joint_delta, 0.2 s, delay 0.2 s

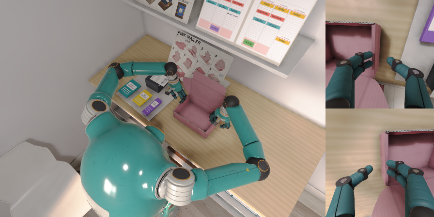R joints 72 51 -51 99 80 -90 -32, 486 -137 99, -1 17 -99, -1 99 17, 31, tips 0 -25 145, 12 23 146, -12 24 146. L joints 73 53 -54 100 82 -86 -30, 482 139 98, 0 -18 -98, -2 98 -18, 32, tips 0 25 146, 12 -24 147, -12 -24 146. Torso joints 460. Base. Camera -91 -382 1190, 35 42 -84, 66 -74 -9

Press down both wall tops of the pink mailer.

R489493493492487512493501t500500500i500500500m500500500 L488496494492488512492499t500500500i500500501m500499499 B500500500
